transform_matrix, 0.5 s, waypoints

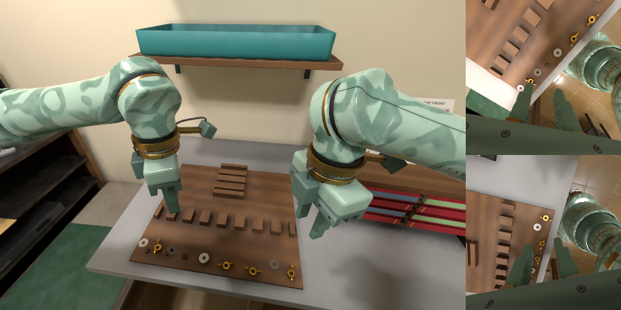R 398 -37 208, 0 0 -100, -82 -58 0, 32. L 370 218 207, -1 0 -100, -82 -57 1, 31. Base. Head 18 37. Camera 159 27 511, 76 24 -60, 31 -95 0
right matrix: 0.576 -0.818 0.002 0.398 -0.818 -0.576 0.001 -0.037 0.000 -0.002 -1.000 0.208; gripper: 0.032
left matrix: 0.573 -0.820 -0.012 0.370 -0.820 -0.573 0.001 0.218 -0.007 0.009 -1.000 0.207; gripper: 0.031
base: 0.000 0.000 0.000
head: 0.312 0.646

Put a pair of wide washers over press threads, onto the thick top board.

right matrix: 0.576 -0.818 0.002 0.398 -0.818 -0.576 0.002 -0.037 0.000 -0.003 -1.000 0.208
left matrix: 0.573 -0.820 -0.012 0.370 -0.820 -0.573 0.002 0.218 -0.008 0.009 -1.000 0.207
base: -0.001 0.002 0.079
head: 0.314 0.646
